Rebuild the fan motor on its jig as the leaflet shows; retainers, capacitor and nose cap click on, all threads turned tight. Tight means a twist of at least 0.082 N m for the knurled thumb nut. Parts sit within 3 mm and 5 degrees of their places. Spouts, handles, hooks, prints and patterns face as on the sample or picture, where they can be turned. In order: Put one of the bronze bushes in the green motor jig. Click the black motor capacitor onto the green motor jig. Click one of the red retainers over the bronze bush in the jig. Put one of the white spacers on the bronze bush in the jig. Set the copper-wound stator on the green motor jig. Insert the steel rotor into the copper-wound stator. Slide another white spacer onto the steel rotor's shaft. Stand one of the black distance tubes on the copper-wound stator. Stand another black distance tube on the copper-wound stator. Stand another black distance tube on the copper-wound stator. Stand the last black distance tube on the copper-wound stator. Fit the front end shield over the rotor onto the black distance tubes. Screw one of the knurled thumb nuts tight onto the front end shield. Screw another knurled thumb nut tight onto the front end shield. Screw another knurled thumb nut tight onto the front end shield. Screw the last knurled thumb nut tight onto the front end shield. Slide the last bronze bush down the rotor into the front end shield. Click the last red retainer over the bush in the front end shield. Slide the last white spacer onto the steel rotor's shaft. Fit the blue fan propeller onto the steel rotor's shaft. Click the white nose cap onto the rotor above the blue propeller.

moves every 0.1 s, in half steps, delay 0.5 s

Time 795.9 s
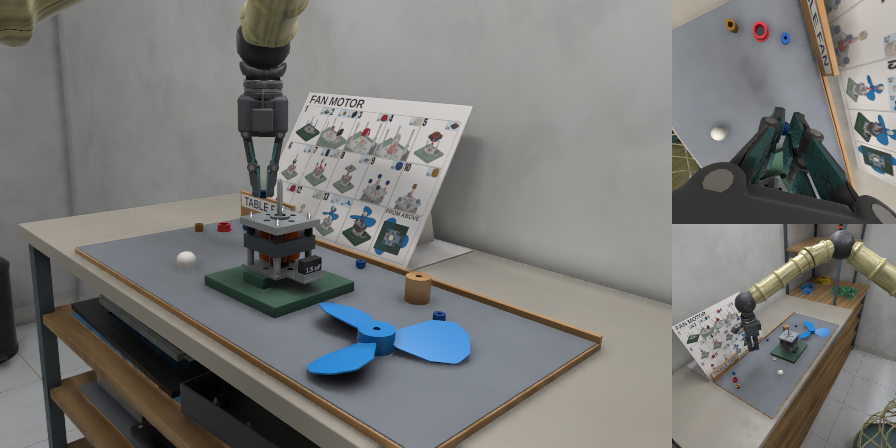C514 R472545501500600500599500512010e496446390

R546486405e539486408
R545504407e540496412
R536530425e533508435
R525548445e528514461
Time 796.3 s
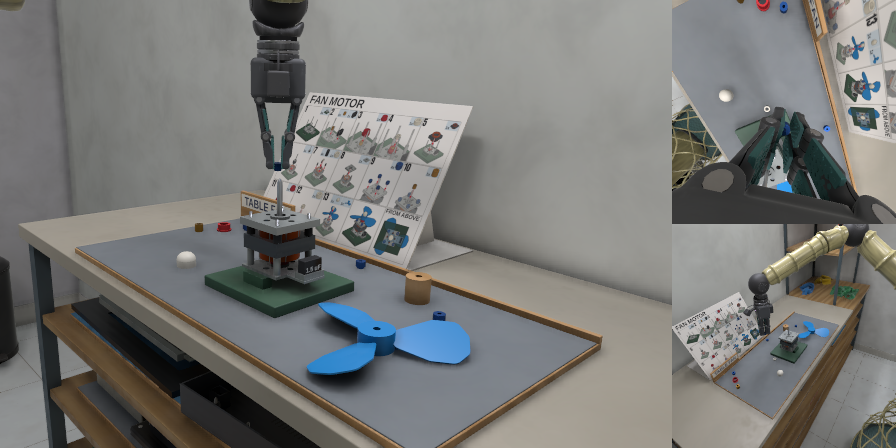C514 R480531484500600501599500512010e503436371

R513552471e518516487
R506542489e511514502
R502524498
hold
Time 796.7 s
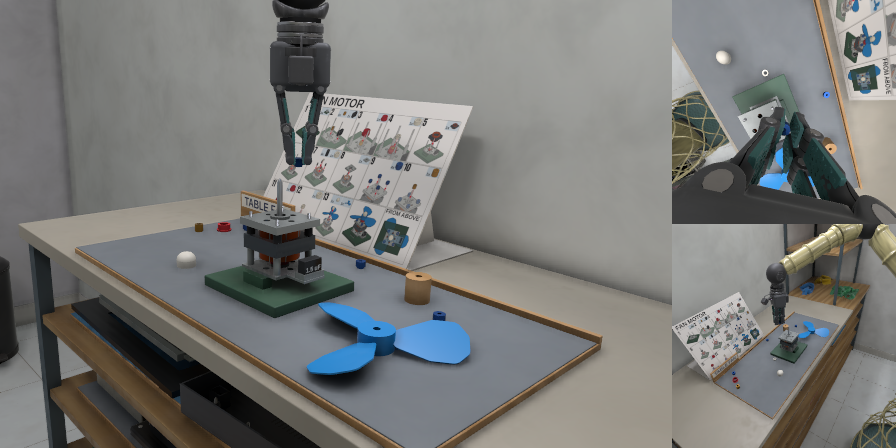C514 R490527464500600501599500512010e512433350

hold
hold
R498500500
hold
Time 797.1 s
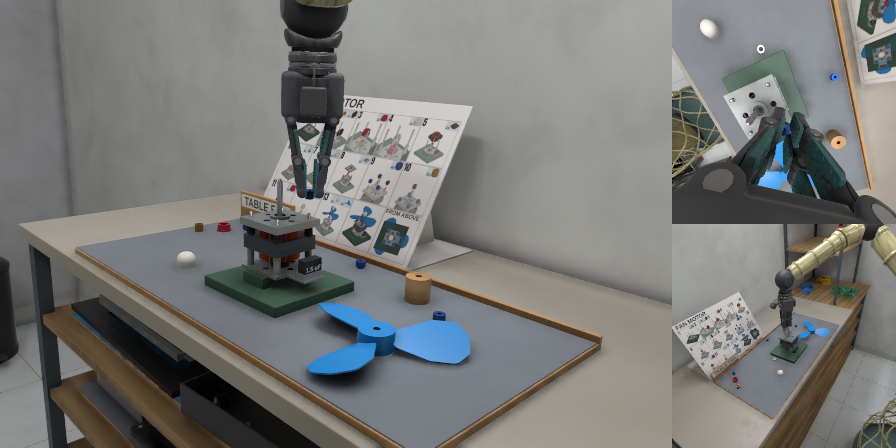C514 R494537456500600500599500512010e517436345

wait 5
R500512500
R498522500
R498524500
R500516500
R500508500
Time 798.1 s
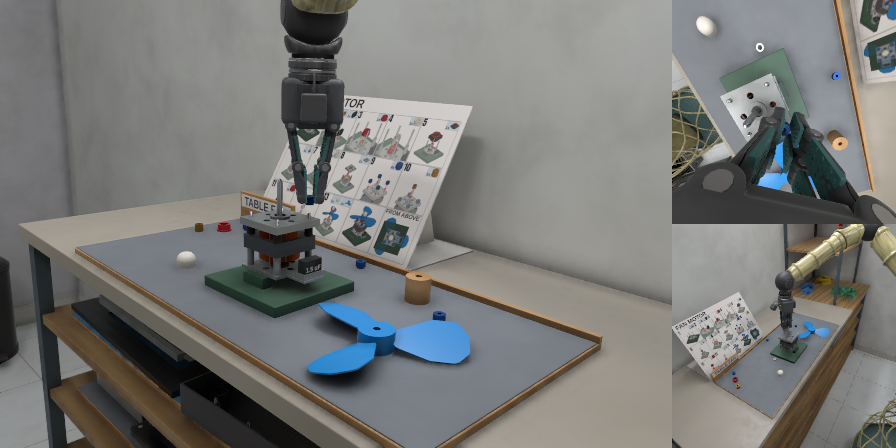C514 R494538456500600500599500512010e517436346

R500502500
hold
hold
R500502500500500500508
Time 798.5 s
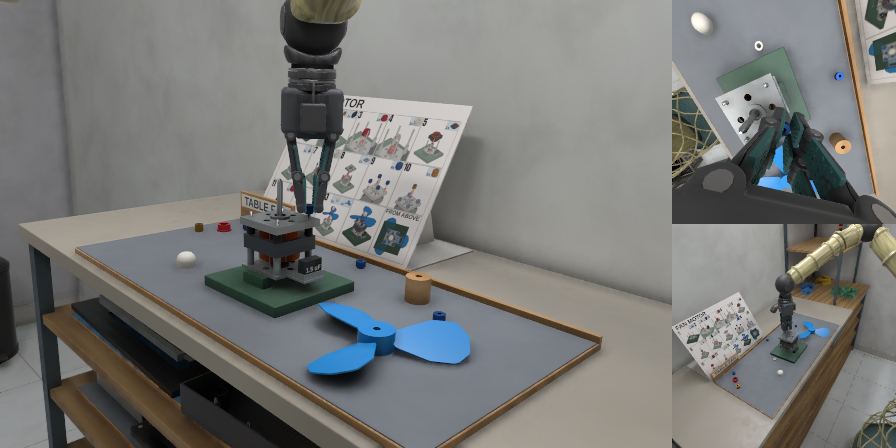C514 R494542456500600500599500512010e517437347

hold
hold
hold
R500500502
